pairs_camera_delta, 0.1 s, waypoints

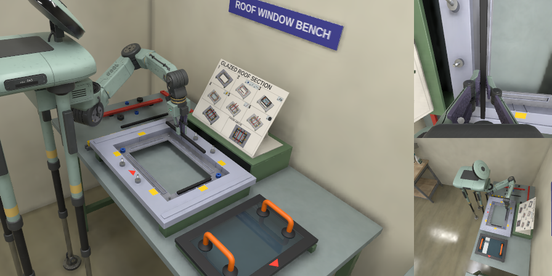R -115 -35 1555, 1 80 60, -78 38 -50, 11. Base. Camera 953, 8 -84 -53

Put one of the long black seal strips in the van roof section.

position x=+22 y=+31 z=-19 rotation rx=-0.4 ry=-3.1 rz=-2.3 grip=-5 | base forward=-1 left=+0 turn_left=+0.0
